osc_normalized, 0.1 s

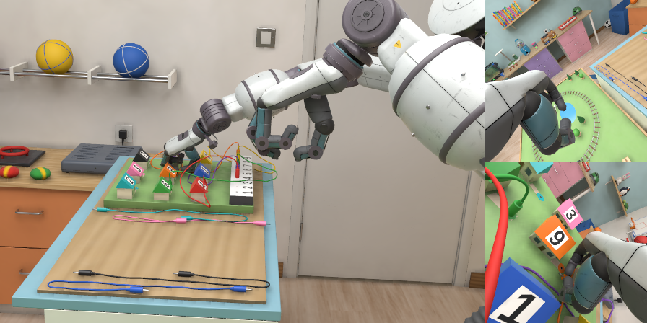R 883 -577 45, 3 -41 -91, 100 9 0, 0, tips 24 45 132, 27 70 135, 9 54 87. L 519 450 406, 0 0 -100, -100 1 0, 8, tips 24 -39 133, 26 -79 135, 9 -54 93. Base. Camera 508 1424 688, 8 -96 -28, -99 -10 5

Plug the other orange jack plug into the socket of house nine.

[0.000, 0.000, 0.000, 0.000, 0.000, 0.000, 1.00, 0.000, 0.000, 0.000, 0.000, 0.000, 0.000, 0.000, 0.000, 0.000, 0.000, 0.000, 0.000, 0.000, 0.000, 0.000, 0.87, 0.000, 0.000, 0.000, 0.000, 0.000, 0.000, 0.000, 0.000, 0.000, 0.000, 0.000, 0.000]
